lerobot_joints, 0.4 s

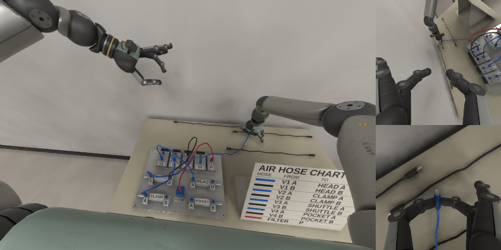R joints 89 29 -127 60 -53 2 -118, 679 -356 873, 18 -16 -97, -42 -91 7, 6, tips 0 -14 129, 23 79 145, 0 10 131, -23 84 142. L joints 116 63 -93 106 -52 37 122, 562 156 1323, 22 -76 -62, -74 29 -61, 30, tips 0 25 145, 23 -101 131, 0 -22 146, -23 -98 133. Torso joints 831. Base. Head 6 49. Camera 135 9 1554, 65 7 -76, 10 -99 0
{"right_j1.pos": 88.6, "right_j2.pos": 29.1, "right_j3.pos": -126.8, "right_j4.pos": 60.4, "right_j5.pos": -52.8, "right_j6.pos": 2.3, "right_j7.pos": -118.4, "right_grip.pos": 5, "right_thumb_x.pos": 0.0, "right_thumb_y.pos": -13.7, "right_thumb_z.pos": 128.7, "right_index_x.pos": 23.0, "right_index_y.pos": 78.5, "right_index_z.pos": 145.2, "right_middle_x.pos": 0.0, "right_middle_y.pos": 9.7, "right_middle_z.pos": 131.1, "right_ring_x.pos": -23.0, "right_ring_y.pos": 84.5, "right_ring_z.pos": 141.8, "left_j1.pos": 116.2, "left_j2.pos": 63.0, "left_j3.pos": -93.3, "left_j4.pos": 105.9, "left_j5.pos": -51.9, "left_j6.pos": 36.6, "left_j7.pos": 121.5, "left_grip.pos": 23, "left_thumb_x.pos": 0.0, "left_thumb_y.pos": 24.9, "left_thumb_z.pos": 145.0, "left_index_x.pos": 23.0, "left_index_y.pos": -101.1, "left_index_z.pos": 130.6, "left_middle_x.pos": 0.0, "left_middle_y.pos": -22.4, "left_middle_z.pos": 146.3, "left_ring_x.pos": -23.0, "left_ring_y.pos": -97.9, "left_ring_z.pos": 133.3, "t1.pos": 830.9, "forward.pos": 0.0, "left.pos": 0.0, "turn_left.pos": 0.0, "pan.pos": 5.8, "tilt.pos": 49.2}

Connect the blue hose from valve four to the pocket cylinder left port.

{"right_j1.pos": 94.4, "right_j2.pos": 37.9, "right_j3.pos": -119.5, "right_j4.pos": 79.3, "right_j5.pos": -61.9, "right_j6.pos": -7.7, "right_j7.pos": -108.7, "right_grip.pos": 0, "right_thumb_x.pos": 0.0, "right_thumb_y.pos": 1.8, "right_thumb_z.pos": 118.1, "right_index_x.pos": 23.0, "right_index_y.pos": 78.4, "right_index_z.pos": 145.3, "right_middle_x.pos": 0.0, "right_middle_y.pos": -15.5, "right_middle_z.pos": 111.7, "right_ring_x.pos": -23.0, "right_ring_y.pos": 78.7, "right_ring_z.pos": 145.2, "left_j1.pos": 116.2, "left_j2.pos": 63.0, "left_j3.pos": -93.4, "left_j4.pos": 105.8, "left_j5.pos": -51.9, "left_j6.pos": 36.7, "left_j7.pos": 121.4, "left_grip.pos": 24, "left_thumb_x.pos": 0.0, "left_thumb_y.pos": 25.5, "left_thumb_z.pos": 144.4, "left_index_x.pos": 23.0, "left_index_y.pos": -103.3, "left_index_z.pos": 128.5, "left_middle_x.pos": 0.0, "left_middle_y.pos": -22.7, "left_middle_z.pos": 146.3, "left_ring_x.pos": -23.0, "left_ring_y.pos": -101.7, "left_ring_z.pos": 129.4, "t1.pos": 831.0, "forward.pos": 0.1, "left.pos": 0.0, "turn_left.pos": 0.0, "pan.pos": 5.9, "tilt.pos": 49.1}
